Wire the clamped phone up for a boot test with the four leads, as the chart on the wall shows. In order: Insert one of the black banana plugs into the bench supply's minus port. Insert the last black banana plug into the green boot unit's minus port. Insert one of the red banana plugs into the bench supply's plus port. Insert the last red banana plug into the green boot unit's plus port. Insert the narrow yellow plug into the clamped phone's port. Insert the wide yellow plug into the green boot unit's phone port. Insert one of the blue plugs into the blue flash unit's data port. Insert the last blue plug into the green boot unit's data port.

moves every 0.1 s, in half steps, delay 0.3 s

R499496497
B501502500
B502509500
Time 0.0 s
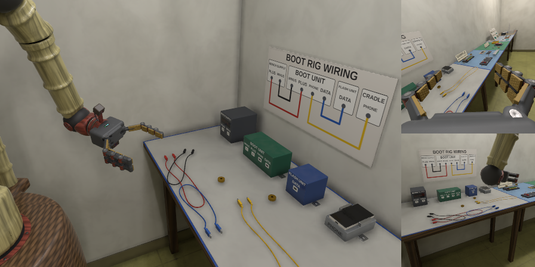C527 R459600425587516453451515414132e392494413

B504518500
B506527500
B508535500
R497498501 B510543500
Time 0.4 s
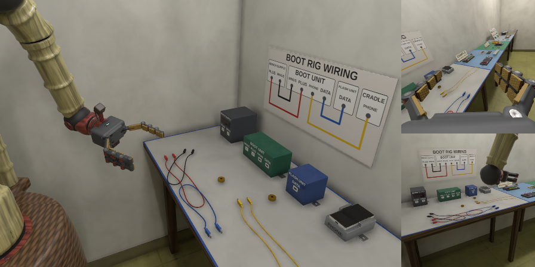C527 R460599427587516453451516414132e393494416

B512550500
B513554500
B513558500
B514560500
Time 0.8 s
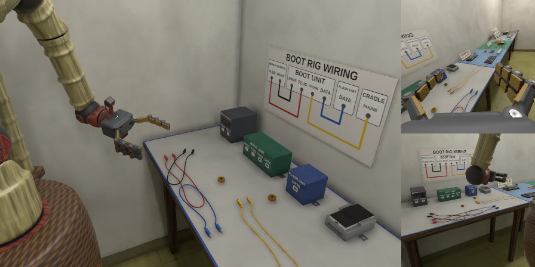C527 R463600442587516453451515414132e396494428

B514561500
B514560500
B513558500
R498496495 B512553500
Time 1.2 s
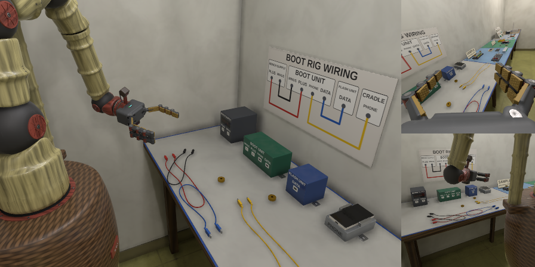C527 R470600469587516453451515414132e403494457

B511548500
B510542500
B508535500
B506526500
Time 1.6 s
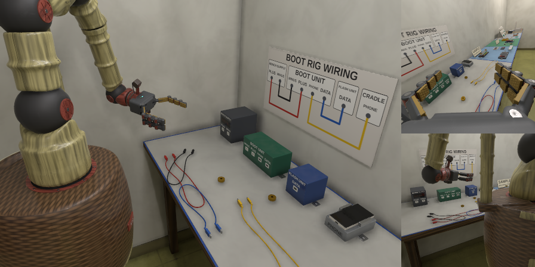C527 R475600491587516453451515414132e408494479

B504517500
hold
hold
hold
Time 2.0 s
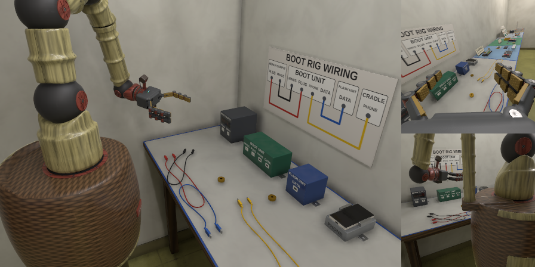C527 R478600503587516453451515414132e411494490

R497496508505506504460 B500500500
R498498523510514508460
R499496540516524514460
R496494547523532519500
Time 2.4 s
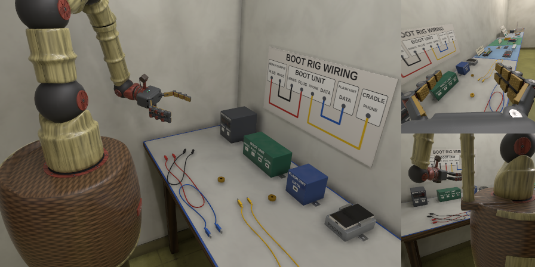C527 R478600502586517452450516415132e411493490

R496488554532536524460
R495486556536538525460
R495482557538538526460
R494484559538536524460
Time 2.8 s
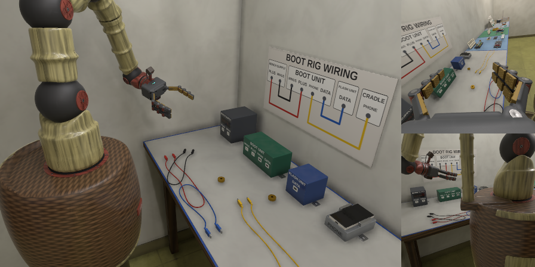C527 R478599511574532441434520427118e414492492

R494482559540534525460
R494480559541532523460
R494476559543532521460
R494476559545530522460
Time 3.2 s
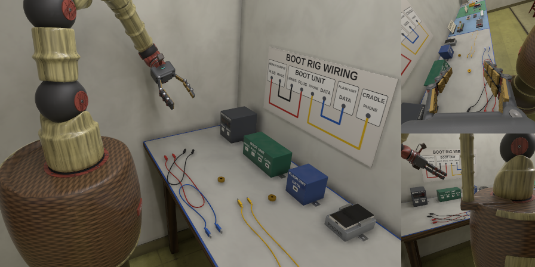C527 R477597524550559436414522454082e419487491

R495472562548530521500
R495472562547528518500
R493470561547528516500
R493472561550526515500
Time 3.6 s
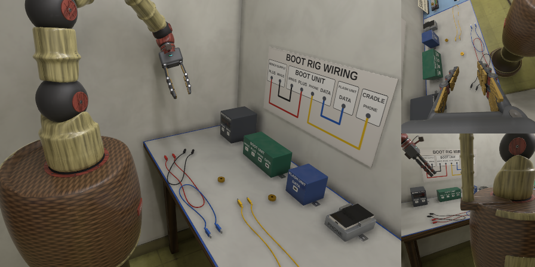C527 R476593537525583450403517481045e424483487

R494468559550526513500
R494470553547522512500
R496474541535518510500
R496482528523512506500
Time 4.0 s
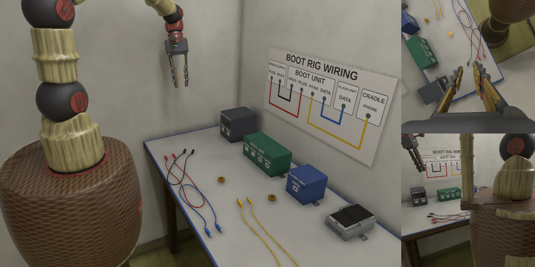C527 R476587551507597478400509505028e427478480

R497492514512506502500
hold
hold
hold
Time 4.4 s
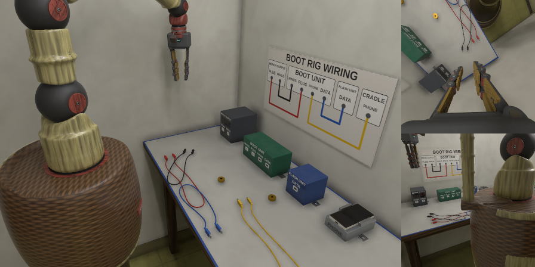C527 R476583559500600499402500517028e427475474

hold
hold
R496496494
R494494494
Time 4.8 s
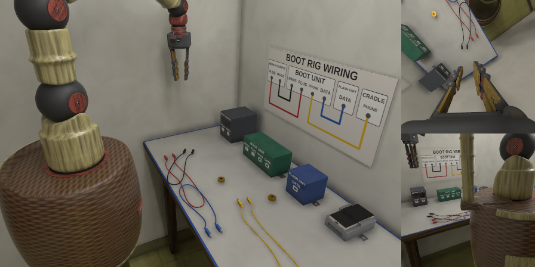C527 R476583559500600500402500518028e426475474

hold
hold
hold
hold
R499500497
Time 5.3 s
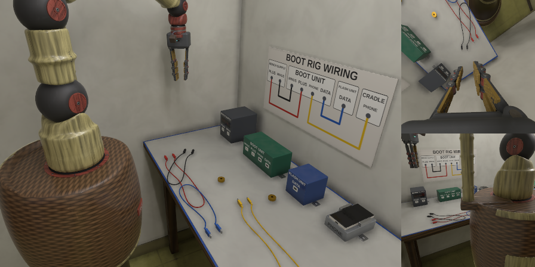C527 R475583558500600500402500517028e426475473

R497506497e506516508
R497514497e504526506
R497522497e504534508
R499528497e504540508
R499538497e506546508
